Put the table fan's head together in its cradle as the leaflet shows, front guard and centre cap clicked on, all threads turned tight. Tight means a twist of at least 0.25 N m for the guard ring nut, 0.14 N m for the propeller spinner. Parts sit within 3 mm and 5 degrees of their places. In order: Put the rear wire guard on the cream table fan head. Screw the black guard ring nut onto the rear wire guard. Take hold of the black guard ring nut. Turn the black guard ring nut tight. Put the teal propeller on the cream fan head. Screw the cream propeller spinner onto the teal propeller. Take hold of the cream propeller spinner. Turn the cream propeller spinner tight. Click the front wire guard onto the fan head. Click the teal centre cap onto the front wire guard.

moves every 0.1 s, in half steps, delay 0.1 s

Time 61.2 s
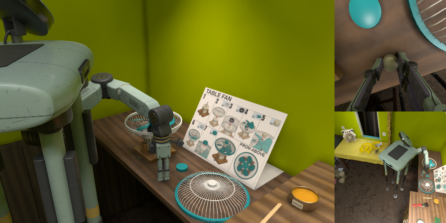C523 R493665481500600500521500402029e429593544

R500428500
R500406500e489460497
R500396503500498500500e489458494
R500394506500494500500e488454492
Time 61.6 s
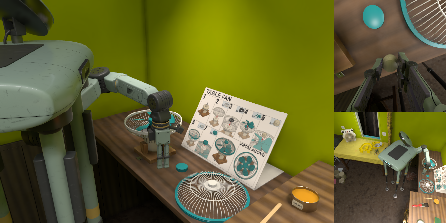C523 R493648481500600500521500402029e427587543

R498394515500490500500e482452492
R493394531500484503500e471452494
R489406553500480503500e459462499
R485420570500478500500e449472503
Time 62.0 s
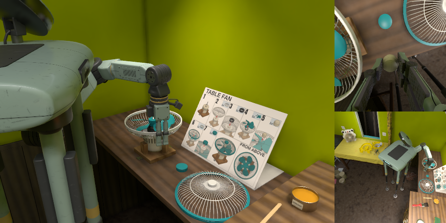C523 R492626486500600500530500405029e422577542

R483436586500476500500e442482507
R481454595501476501500e443490509
R479468605501476501500
R481486607501478501500
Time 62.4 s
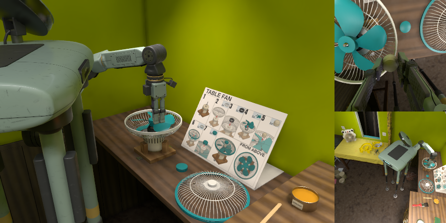C523 R488613504500600499546499411029e410573543

R481500604500480500500
R481514593500484500500
R487524569503488500500
R492532542
